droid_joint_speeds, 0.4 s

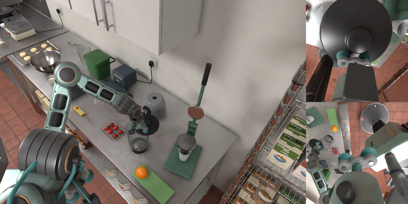R joints 168 8 57 67 -24 -108 108, 321 -4 705, -4 16 -99, -51 -85 -12, 40. L joints 168 37 -12 119 34 -17 16, 441 499 253, 23 13 -97, 85 -52 13, 0. Torso joints 789. Camera 485 -211 1181, 1 70 -71, 100 -2 0

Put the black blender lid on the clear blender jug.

[0.00, -0.02, 0.01, -0.01, 0.01, 0.00, 0.00, 0.00, 0.05, -0.36, -0.73, 0.20, -0.78, 0.05, -0.14, 1.00, 0.000]
